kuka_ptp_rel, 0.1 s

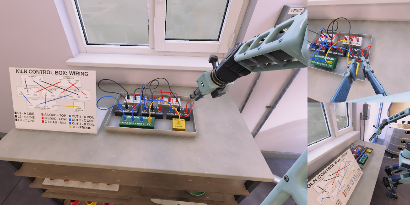R joints 55 5 49 117 24 33 -49, 539 7 190, 50 23 -84, 41 -91 0, 17. Torso joints 241. Base. Camera 5 142 588, 77 6 -63, 8 -100 0

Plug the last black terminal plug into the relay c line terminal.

PTP_REL {A1 -0.27, A2 0.08, A3 -0.54, A4 -1.38, A5 -1.65, A6 1.85, A7 1.42}
